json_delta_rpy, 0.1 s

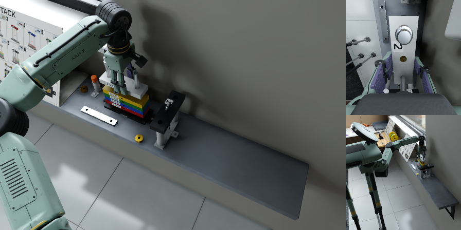R 760 131 162, 0 0 -100, 99 -14 -1, 50. Base. Camera 262 -176 806, 54 15 -83, 30 -95 2

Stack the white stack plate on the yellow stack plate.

{"arm": {"position": {"x": 0.1, "y": 0.6, "z": -8.2}, "grip": 0.32}}
